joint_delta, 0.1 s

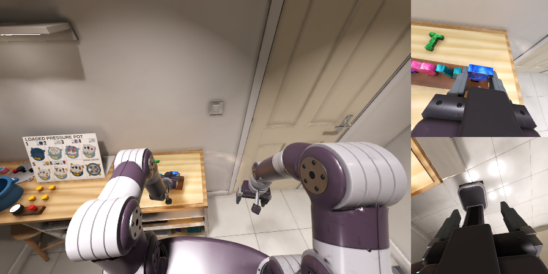R joints -9 -3 36 120 0 27 9, 318 -146 1057, 0 0 -100, 0 -100 0, 94. L joints 13 10 80 86 -12 -46 2, 466 250 942, 77 2 -64, 4 -100 1, 49. Torso joints 808. Base. Camera 23 10 1689, 72 9 -68, 12 -99 0

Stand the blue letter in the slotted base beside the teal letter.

L499503503498506496497490 B500500500
